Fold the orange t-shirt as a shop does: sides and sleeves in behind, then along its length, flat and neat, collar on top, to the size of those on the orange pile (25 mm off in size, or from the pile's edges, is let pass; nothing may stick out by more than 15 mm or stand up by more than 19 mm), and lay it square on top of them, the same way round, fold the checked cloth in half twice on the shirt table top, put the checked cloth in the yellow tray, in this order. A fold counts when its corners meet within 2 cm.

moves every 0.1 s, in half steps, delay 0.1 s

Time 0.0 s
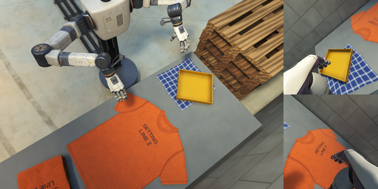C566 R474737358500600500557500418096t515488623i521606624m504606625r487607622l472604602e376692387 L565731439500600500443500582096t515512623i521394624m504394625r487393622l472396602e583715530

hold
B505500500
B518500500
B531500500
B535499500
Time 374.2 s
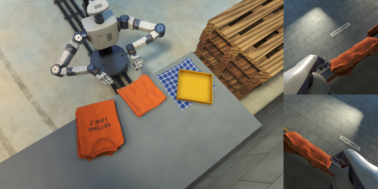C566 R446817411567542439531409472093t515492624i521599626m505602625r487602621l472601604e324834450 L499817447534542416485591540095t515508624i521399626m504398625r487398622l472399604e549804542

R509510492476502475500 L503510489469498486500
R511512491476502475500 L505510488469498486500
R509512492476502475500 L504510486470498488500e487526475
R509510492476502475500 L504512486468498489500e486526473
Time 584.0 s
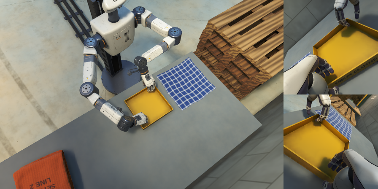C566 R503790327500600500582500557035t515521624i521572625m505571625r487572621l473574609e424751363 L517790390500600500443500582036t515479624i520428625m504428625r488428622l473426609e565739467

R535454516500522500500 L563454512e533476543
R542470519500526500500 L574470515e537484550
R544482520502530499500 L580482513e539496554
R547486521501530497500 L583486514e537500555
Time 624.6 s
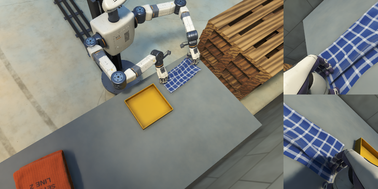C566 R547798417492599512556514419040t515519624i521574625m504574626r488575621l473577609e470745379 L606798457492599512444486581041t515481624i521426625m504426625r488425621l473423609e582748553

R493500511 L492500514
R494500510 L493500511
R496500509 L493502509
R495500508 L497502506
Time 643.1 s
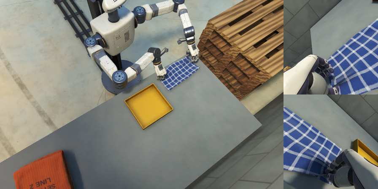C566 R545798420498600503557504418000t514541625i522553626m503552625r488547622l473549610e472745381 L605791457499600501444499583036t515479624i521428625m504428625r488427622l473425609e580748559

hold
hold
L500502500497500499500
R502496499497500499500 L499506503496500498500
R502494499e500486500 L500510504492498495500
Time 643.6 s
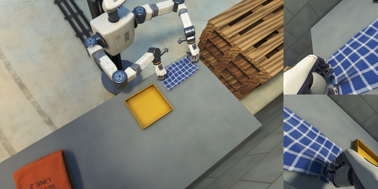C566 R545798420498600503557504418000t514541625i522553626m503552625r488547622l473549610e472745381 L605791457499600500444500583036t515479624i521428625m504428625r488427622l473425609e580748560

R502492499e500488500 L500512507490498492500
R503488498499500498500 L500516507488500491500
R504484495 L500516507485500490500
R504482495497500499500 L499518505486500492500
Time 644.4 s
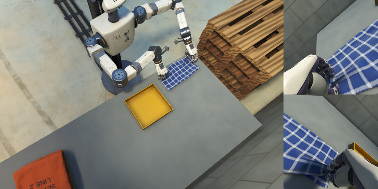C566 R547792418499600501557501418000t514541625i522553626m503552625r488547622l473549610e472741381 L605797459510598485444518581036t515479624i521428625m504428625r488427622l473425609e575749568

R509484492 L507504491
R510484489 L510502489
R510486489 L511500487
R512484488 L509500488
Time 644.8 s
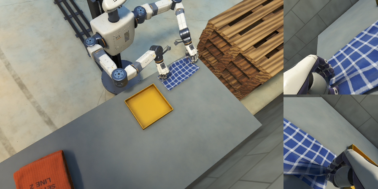C566 R549789416499600501557501418000t514541625i522553626m503552625r488547622l473549610e472740381 L606798457512598483444520580036t515479624i521428625m504428625r488427622l473425609e576750567

R512484488 L509500488
R512484488 L509500488
R510486489 L511500487
R511488487 L511500484
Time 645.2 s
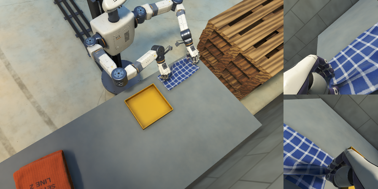C566 R551786414499600501557501418000t514541625i522553626m503552625r488547622l473549610e472738381 L608798454512598483444520581036t515479624i521428625m504428625r488427622l473425609e577750564

R511488487 L513500483
R512490486 L513500483
R512490486 L513500483
R512492486e501492502 L513500483
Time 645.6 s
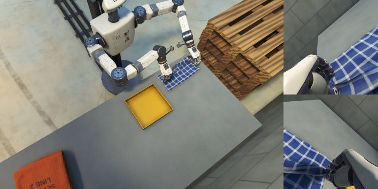C566 R553783411499600501557501418000t514541625i522553626m503552625r488547622l473549610e472737382 L611798451512598483444520580036t515479624i521428625m504428625r488427622l473425609e579751561

R511492487e497492499 L513500483
R511492487e501492502 L513500483e508494486
R509492488 L513500483
R508492490 L513498483
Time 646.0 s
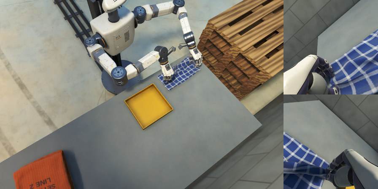C566 R556782408499600501557501418000t514541625i522553626m503552625r488547622l473549610e472736382 L614798448512598483444520581036t515479624i521428625m504428625r488427622l473425609e580751557

R507496491 L513500483
R506498494 L513498483
R504500495 L513498483
R502498496 L513498483
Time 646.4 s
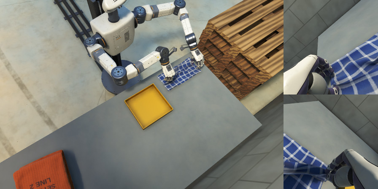C566 R557781407499600501557501418000t514541625i522553626m503552625r488547622l473549610e473735382 L616798444512598483444520580036t515479624i521428625m504428625r488427622l473425609e582751554

R501498495 L514498485
R501498495 L512496486
R502500496 L510492485
L509486488
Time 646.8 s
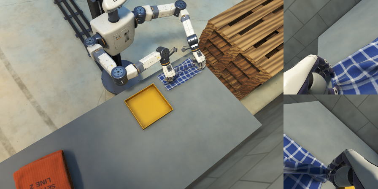C566 R558780406499600501557501418000t514541625i522553626m503552625r488547622l473549610e472735382 L619797441512598483444520580036t515479624i521428625m504428625r488427622l473425609e583752550

L508482490
L506484494
L504486495
L502490496
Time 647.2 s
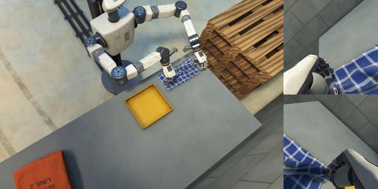C566 R558780405499600501557501418000t514541625i522553626m503552625r488547622l473549610e473736382 L621794439512598483444520580036t515479624i521428625m504428625r488427622l473425609e584751548

L502492496
hold
hold
hold
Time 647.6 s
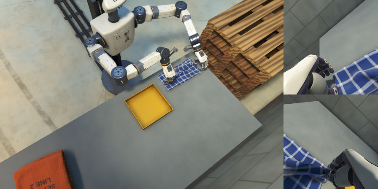C566 R558780405499600501557501418000t514541625i522553626m503552625r488547622l473549610e473736382 L621792438512598483444520580036t515479624i521428625m504428625r488427622l473425609e584751547

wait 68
L497496502497498499500t500498500i500503500m500502500r500502500l500501500
L492490502t500497500i500502500m500501500l500503500
L487484505496496498500t501491499i500505499m500502500
L481478507495496496500t500497500i500502500
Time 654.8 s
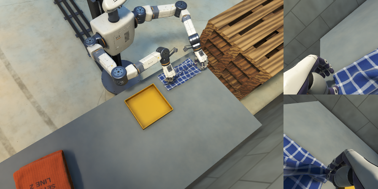C566 R558780405499600501557501418000t514541625i522553626m503552625r488547622l473549610e473736382 L620792438512598482444521580033t515477624i521429625m504429625r488429622l473426609e584751548

L475472508494494494500t500492498i500505499m500503499
L467470508492492495500t499504500i500499500m500501500
L464474505492490495500i500498500
L459484501492490495500t500505501
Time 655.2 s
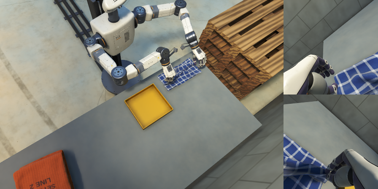C566 R558780405499600501557501418000t514541625i522553626m503552625r488547622l473549610e473736382 L616786440516596479441527576024t515471623i521433625m504431624r488429622l473428609e583750551

L454490497494492494500
L453496495493492492500
L452498494493490492500
L452500494494490494500
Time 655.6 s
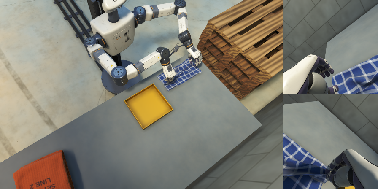C566 R558780405499600501557501418000t514541625i522553626m503552625r488547622l473549610e473736382 L607783439522594475438533571031t515476624i521430625m504430625r488429622l473428609e582751552

L452498494494490494500
L452498494494490494500e506504483
L452498494493492492500e506502478
L452498494493492492500
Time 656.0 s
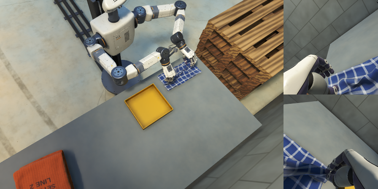C566 R558780405499600501557501418000t514541625i522553626m503552625r488547622l473549610e473736382 L597783438528592473434539564031t515476624i521430625m504430625r488429622l473428609e583752550

L452498494494490494500
L453500495494490494500
L454504492494490494500
L454508492494490494500
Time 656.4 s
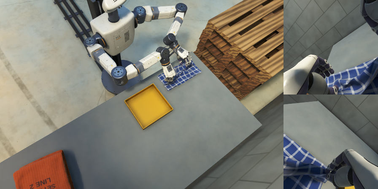C566 R558780405499600501557501418000t514541625i522553626m503552625r488547622l473549610e473736382 L588782437535589470432546558031t515476624i521430625m504430625r488429622l473428609e585754544

L455516491494492494500
L460524491494492494500
L467532492496494493500
L476538491497494495500e500522465
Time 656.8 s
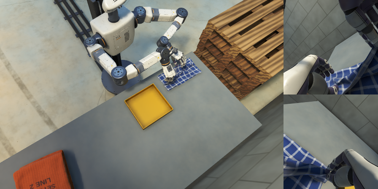C566 R558780405499600501557501418000t514541625i522553626m503552625r488547622l473549610e473735382 L579785435540586469431551551031t515476624i521430625m504430625r488429622l473428609e586758535

L490540492
L504540491
L516530488
L521516485
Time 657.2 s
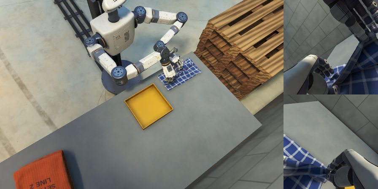C566 R558780405499600501557501418000t514541625i522553626m503552625r488547622l473549610e473735382 L577793433543585469431553549031t515476624i521430625m504430625r488429622l473428609e585763530

L520506486
L513502490
L508500493
hold
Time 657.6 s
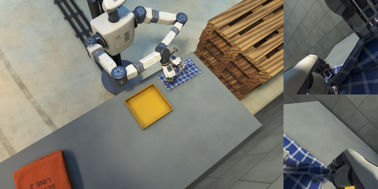C566 R558780405499600501557501418000t514541625i522553626m503552625r488547622l473549610e473735382 L580795431543585469431553549031t515476624i521430625m504430625r488429622l473428609e585764530

L500500500
hold
hold
hold
hold
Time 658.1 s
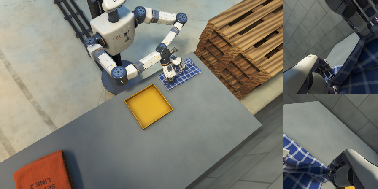C566 R558780405499600501557501418000t514541625i522553626m503552625r488547622l473549610e473735382 L581795430543585469431553549031t515476624i521430625m504430625r488429622l473428609e585764530

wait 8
L503500501
L505500501
L508500505
L511500507
L515500510
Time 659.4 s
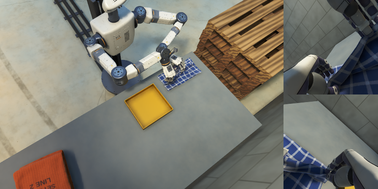C566 R558780405499600501557501418000t514541625i522553626m503552625r488547622l473549610e473735382 L582795431543585469431553549031t515476624i521430625m504430625r488429622l473428609e585763531

L516500511
L517502513
L519502512
L518502510
